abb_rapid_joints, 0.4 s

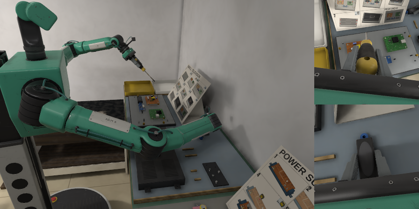R joints 68 22 -69 47 -71 63 -70, 801 -121 29, 13 69 -71, 98 -19 0, 33. L joints 86 80 -71 118 -91 58 9, 588 359 300, 62 -35 -70, -51 -86 -1, 33. Torso joints 651. Base. Camera 231 -962 684, 31 84 -45, 94 -34 3
T_ROB_R: MoveAbsJ [67.7,22.5,-69.3,46.8,-70.9,63.2,-70.2], vmax, fine, tool0;
T_ROB_R: g_MoveTo 33.0;
T_ROB_L: MoveAbsJ [85.6,79.7,-71.0,117.6,-91.3,58.4,9.1], vmax, fine, tool0;
T_ROB_L: g_MoveTo 32.7;
Set_torso [651.4];
Set_base [0.0,0.0,0.0];

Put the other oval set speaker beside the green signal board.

T_ROB_R: MoveAbsJ [70.3,24.9,-69.5,52.1,-71.3,64.5,-65.2], vmax, fine, tool0;
T_ROB_R: g_MoveTo 0.0;
T_ROB_L: MoveAbsJ [85.6,79.7,-70.9,117.8,-91.3,58.3,9.1], vmax, fine, tool0;
T_ROB_L: g_MoveTo 0.0;
Set_base [-0.1,-0.1,0.0];
